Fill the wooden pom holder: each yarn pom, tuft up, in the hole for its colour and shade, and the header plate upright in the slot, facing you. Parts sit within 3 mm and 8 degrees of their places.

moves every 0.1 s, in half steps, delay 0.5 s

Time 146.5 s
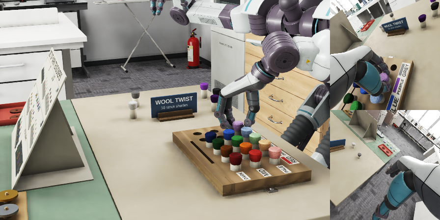C518 R507553763500600500417500445119t521486652i530630654m506630655e523566871 L550616576500600500588500453020t521463653i534423654m509422655e682575577

hold
L500482500e500488500
L500458500
L496448526
L491458565
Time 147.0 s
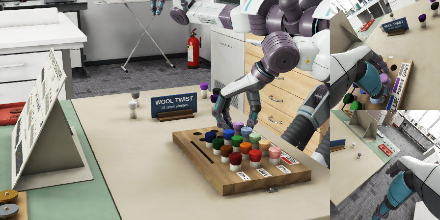C518 R507553763500600500417500445119t521486652i530630654m506630655e523566871 L550616576500600500588500453039t521472653i534412654m509412655e682575577

L487472598
L486484611e492490499
L487494615e490490498
L487498615e484494498
L487500613e473498498
L485500614e469500496
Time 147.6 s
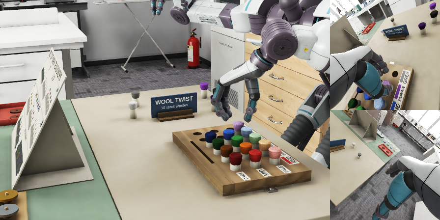C518 R507553763500600500417500445119t521486652i530630654m506630655e524565871 L549608582500600500588500453039t521472653i534412654m509412655e681572577

L485500614e463498496
L485500614e454498497
L485498614e447496498
L487500615e440496500
L487500615e435496500
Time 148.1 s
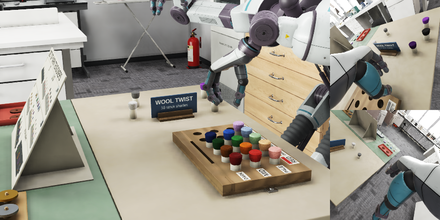C518 R507552763500600500417500445119t521486652i530630654m506630655e524565871 L546606611500600500588500453039t521472653i534412654m509412655e677570576

L487500615e428492503
L485500614e420492507
L485500614e417492508
L487502615e409494513
L487502613e405494518
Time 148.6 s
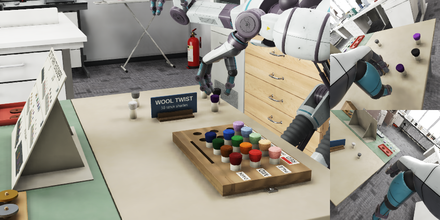C518 R507552763500600500417500445119t521486652i530630654m506630655e523565871 L542605643500600500588500453039t521472653i534412654m509412655e660569575

L486502611e402490524
L486504604e405490527
L489508586
L493514566
L496512537
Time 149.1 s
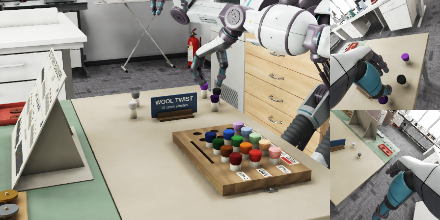C518 R507553763500600500417500445119t521486652i530630654m506630655e524565871 L538606670500600500588500453039t521472653i534412654m509412655e643567577

hold
hold
hold
L500512500
L500524500
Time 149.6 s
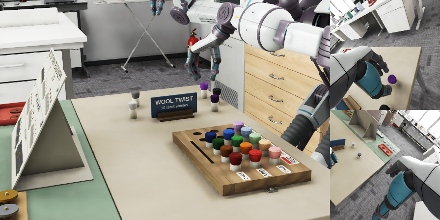C518 R507553763500600500417500445119t521486652i530630654m506630655e524565871 L535607694500600500588500453039t521472653i534412654m509412655e620565584

L500536500
L500538500t500498500i500501500m500502500
L500536500t500494500i500504500m500505500
L502526501t500495500
L502514501t500496500i500504500m500505500
